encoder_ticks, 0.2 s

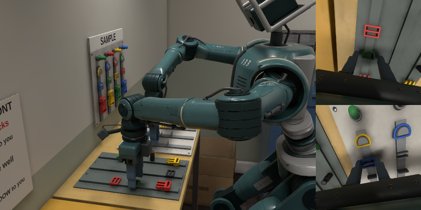R joints 101 -9 -107 76 -74 75 -99, 412 121 26, 0 -1 -100, 1 -100 1, 32. L joints 114 74 -121 109 -86 80 -150, 406 376 27, 0 0 -100, -6 -100 0, 47. Torso joints 281. Base. Camera 170 1119 503, 21 -92 -32, -98 -22 -1
3201,1947,830,2912,1208,2906,917,32,3345,2885,667,3290,1064,2963,340,47,281,0,0,2048

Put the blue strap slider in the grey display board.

3194,1945,824,2911,1201,2898,919,21,3329,2884,663,3289,1055,2946,339,47,281,0,0,2048
